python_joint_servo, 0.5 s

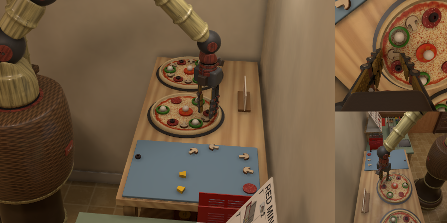R joints -25 38 29 72 0 40 137, 638 291 67, 1 0 -100, -93 37 -1, 40. Torso joints 335. Base. Camera 827 -1168 1042, -19 81 -56, 97 22 0
arm.servo_j([-0.443, 0.661, 0.507, 1.254, 0.001, 0.700, 2.393])
arm.gripper.move(0.040)
torso.move(0.335)
base.move(0.000, 0.000, 0.000)

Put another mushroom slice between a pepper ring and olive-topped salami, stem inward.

arm.servo_j([-0.296, 0.733, 0.441, 1.149, 0.009, 0.807, 2.026])
